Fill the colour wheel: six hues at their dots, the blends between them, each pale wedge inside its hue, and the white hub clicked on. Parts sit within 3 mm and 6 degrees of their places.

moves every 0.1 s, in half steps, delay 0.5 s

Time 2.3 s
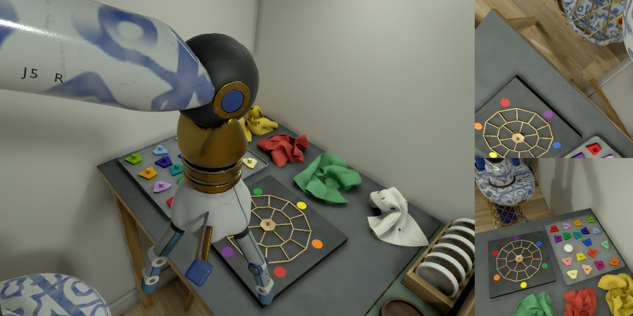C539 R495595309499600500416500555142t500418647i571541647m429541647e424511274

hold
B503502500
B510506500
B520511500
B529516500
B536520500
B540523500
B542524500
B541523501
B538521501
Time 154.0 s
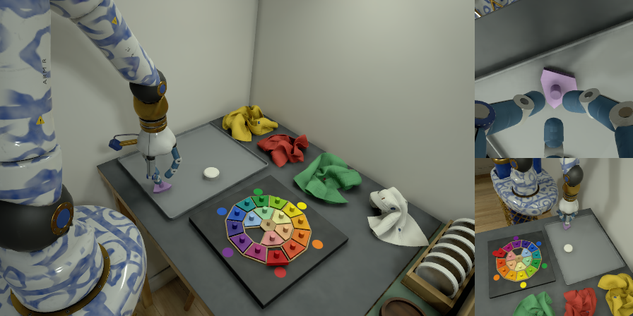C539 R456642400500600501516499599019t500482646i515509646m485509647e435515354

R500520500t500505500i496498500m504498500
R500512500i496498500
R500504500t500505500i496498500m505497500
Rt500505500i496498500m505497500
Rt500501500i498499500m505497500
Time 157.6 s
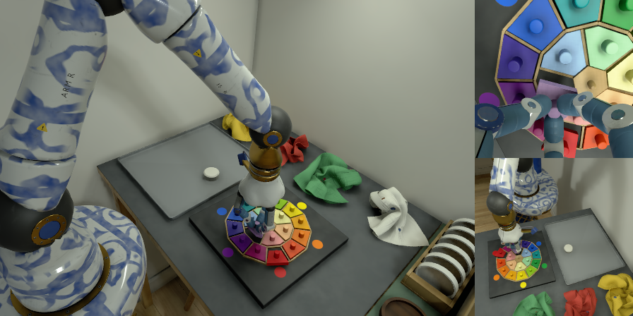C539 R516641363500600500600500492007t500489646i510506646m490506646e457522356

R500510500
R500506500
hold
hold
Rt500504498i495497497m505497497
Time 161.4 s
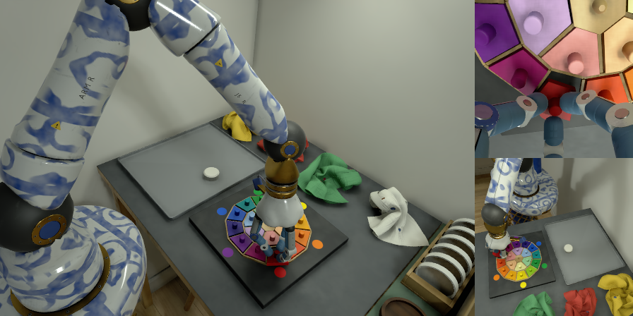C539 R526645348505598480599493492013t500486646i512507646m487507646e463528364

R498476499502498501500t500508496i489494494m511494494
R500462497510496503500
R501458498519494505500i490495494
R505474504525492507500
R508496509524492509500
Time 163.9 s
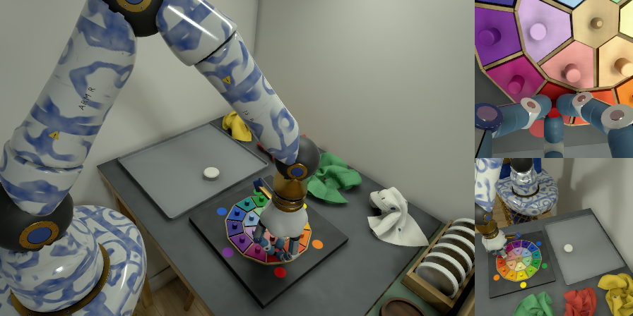C539 R527647350500600500600500503007t500488646i510506646m490506646e469526353

Rt500499500i501501500m499501500
Rt500498500i502501500m498501500
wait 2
R500496500t500498500i503501500m498501500
R500488500t500492500i507504500m493504500
R497476503500498500500t500487500i512507500m488507500
R487462523500490500500t500483500i515509500m485509500
R472456547500482500500
R456470570500474500500
R449490585500468500500
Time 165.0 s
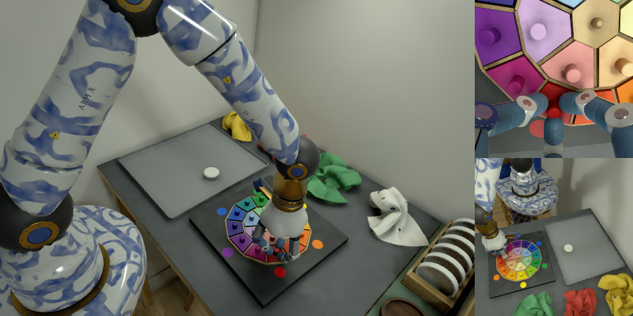C539 R527646350500600500600500503014t500485646i513507646m487507646e469526353

R447498591500468500500
R446498593500468500500
R444500591500468500500
R444500591502466501500
R446500593502468501500
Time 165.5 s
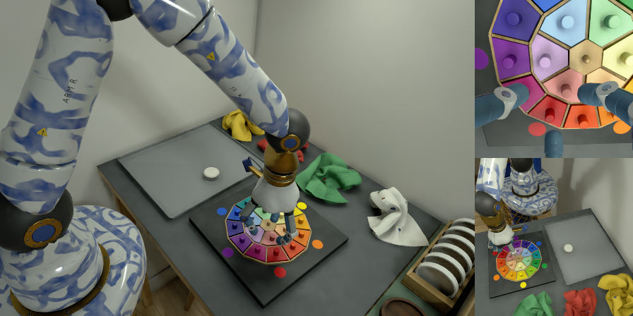C539 R520638362500600500598500519051t500466646i529517646m471517646e458521353

R447500591500468500500
R446500590500468500500e478510534
R446500590502468501500
R451508584502472501500
R457516573502476501500
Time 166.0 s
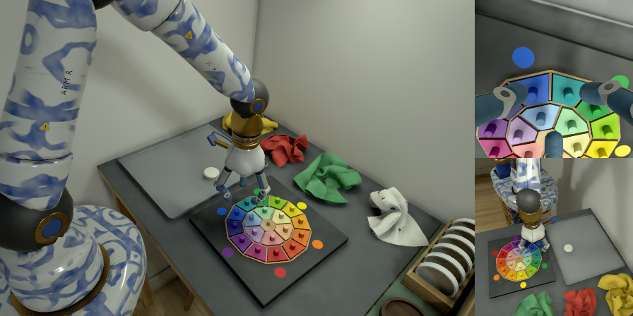C539 R505638388501600500587499548052t500466646i530517646m470517646e451520359

R472522547500484500500
R489522520
R496514505
R499504502502500501500
hold
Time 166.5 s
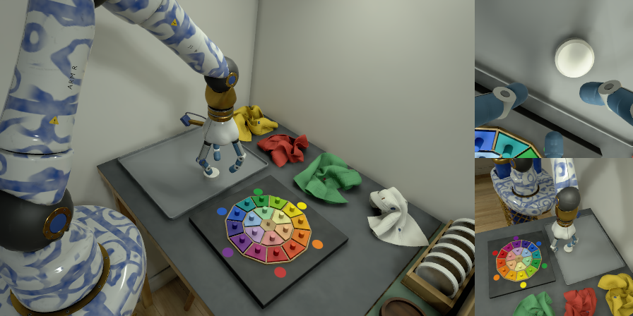C539 R492638410500600500572500570052t500466646i530517646m470517646e447523366

R501500498
hold
hold
R500506497
R497514495
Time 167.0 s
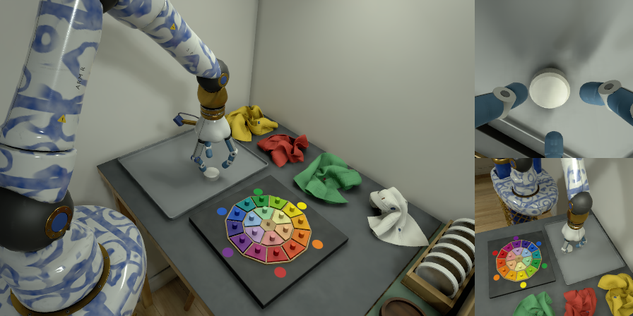C539 R488643417500600500566500575052t500466646i530517646m470517646e447526371

R497522495
R498528496
R500526497
R500520497t500502500i498499500m502499500
R500516500t500504500i496498500m504498500
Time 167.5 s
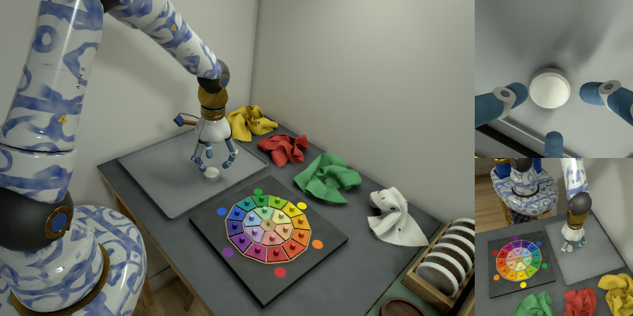C539 R488644416500600500566500575052t500466646i530517646m470517646e447526371

R500512500i496498500
R500504500t500504500i496498500m504498500
Rt500504500i496498500m504498500
Ri496498500m504497500
Rt500499500i501500500m501499500
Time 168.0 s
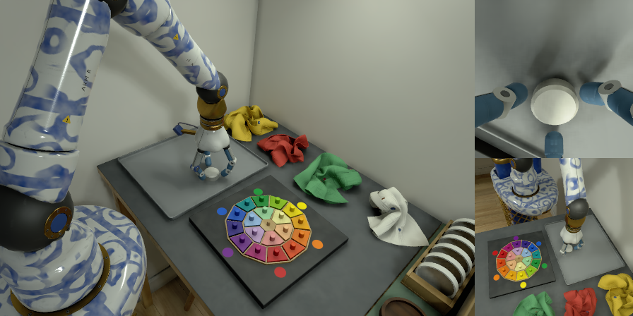C539 R488650415500600500566500575052t500466646i529517646m471517646e449528374

R500498500t500510496i487492494m513492494
R500488500t500521491i473484485m526485485
R501476498t500530485i464480476m534480476
R509456489500496500500i466481477m533481478
R521446474500490500500t500528486
R537458450500486500500i467479477
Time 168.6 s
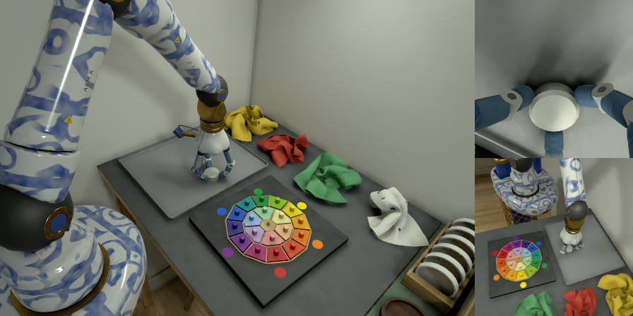C539 R488651415500600500566500575041t500471646i525514647m476514647e449529374

R554478433500484500500
R563490425500482500500
R563498422498482499500
R561500424498482499500
R561500424498482499500
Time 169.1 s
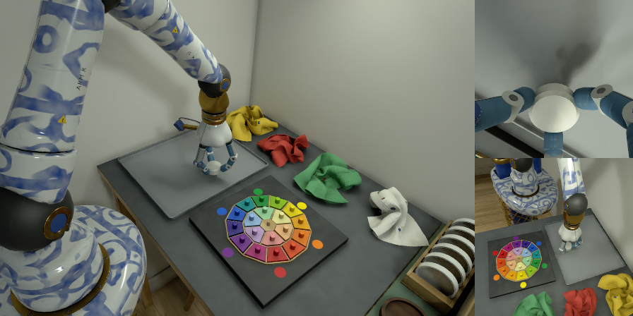C539 R491642411500600501563500578036t500474645i522514646m477513645e449524366

R561500421498484499500
R560500422497484500500
R556500430499484502500
R549502439500488500500
R534506458500492497500
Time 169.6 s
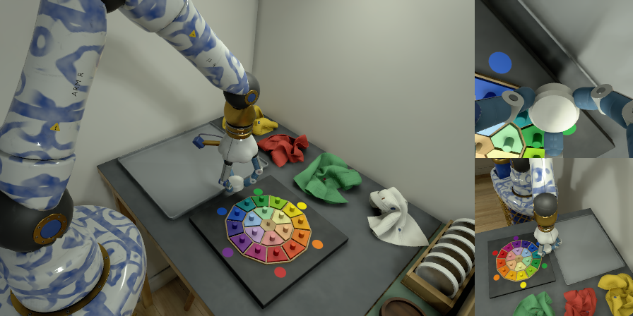C539 R507640391500600501548499588036t500473645i523514646m477513645e457522357

R518508478
R508506491i468478477m533482479
hold
hold
hold
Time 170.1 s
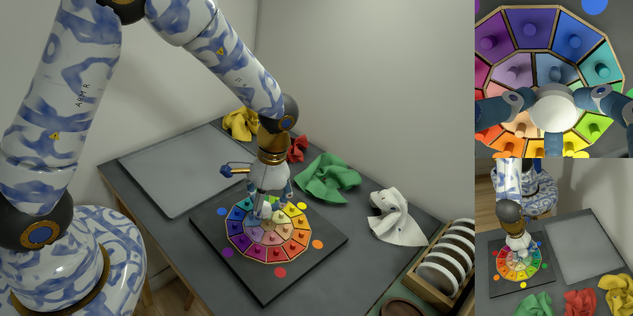C539 R522640371499600501536500593036t500473645i523514646m478513645e465523351

R502504501
R502510501
R502512501
R502512501
R502512501
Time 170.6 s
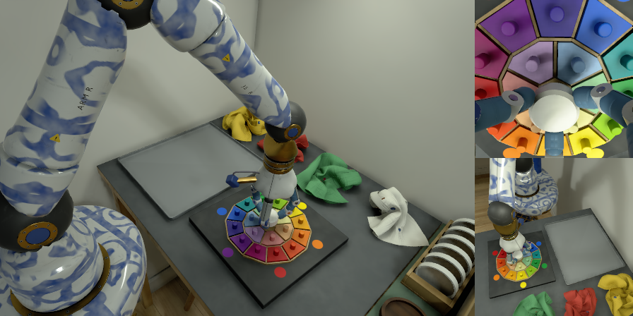C539 R524641369500600500535499594036t500473645i523513646m478513645e465523351

R500512500
R500510500
R500508500
R500508500
R500508500
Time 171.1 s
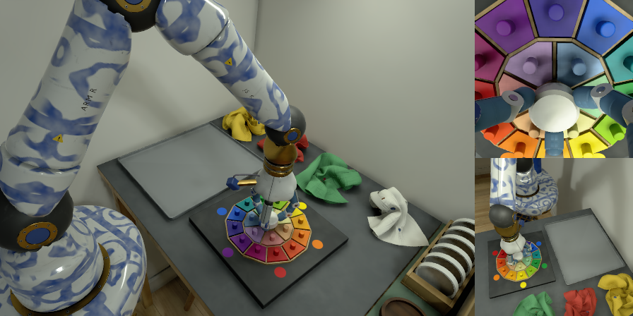C539 R524644370500600500535500594036t500473645i523513646m478513645e467525352

R499512502
R499514502
R499516502
R499518502
Ri466481478m533481478
